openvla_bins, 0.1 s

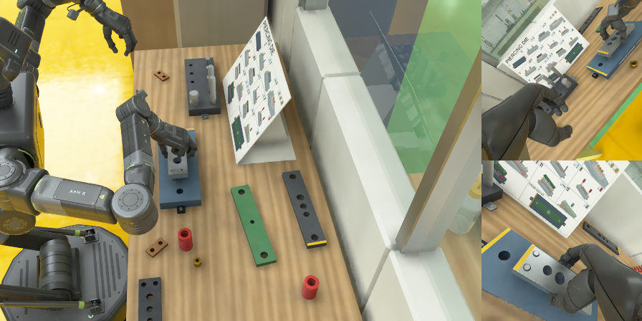R -192 -21 1488, -3 66 75, 99 -8 10, 49, tips 15 15 124, 24 79 125, 6 79 125, -10 42 56, -22 42 51. L -385 -356 1587, -1 67 74, -98 -14 11, 23, tips 15 -28 125, 24 -66 125, 7 -66 125, -10 -40 66, -21 -39 59. Base. Camera 1163, 1 -67 -74

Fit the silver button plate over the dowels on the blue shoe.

128 129 129 128 128 128 92 128 128 128 128 128 128 128 128 128 128 128 128 128 128 128 128 128 128 128 128 128 63 128 128 128 128 128 128 128 128 128 128 128 128 128 128 128 128 128 128
